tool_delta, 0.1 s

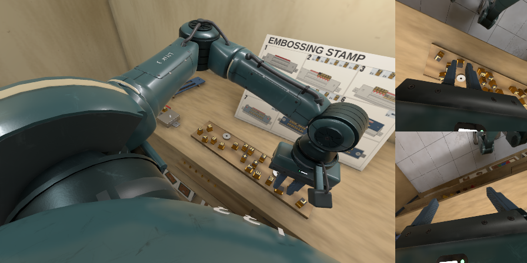R 438 183 -236, 0 100 0, -65 0 76, 110. L 212 387 177, 0 100 0, -86 0 51, 21. Base. Head 49 47. Camera 441, 0 73 68, 100 0 0

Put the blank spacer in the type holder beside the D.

R500500500 L500500503500500500500 B500500500
